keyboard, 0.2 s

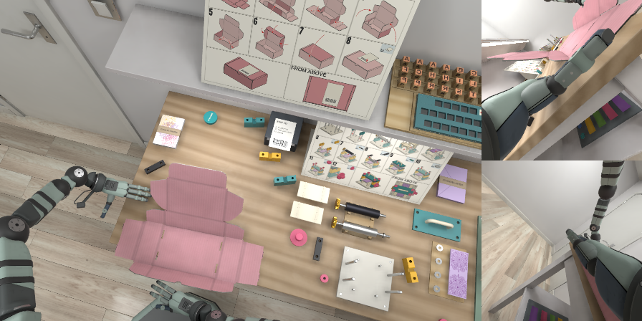R -235 1219 -28, -37 91 17, -81 -41 41, 23, tips 47 87 63, 23 121 81, 4 126 89, -15 119 85. L -415 1217 317, 30 95 -5, -94 30 15, 81, tips 103 -3 29, 22 -120 83, 4 -128 86, -15 -122 82. Base. Camera 1980, -1 94 35, 100 1 0

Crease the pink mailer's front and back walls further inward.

R> x1 L> d41 f1 s8 e1 index 1 -1 0
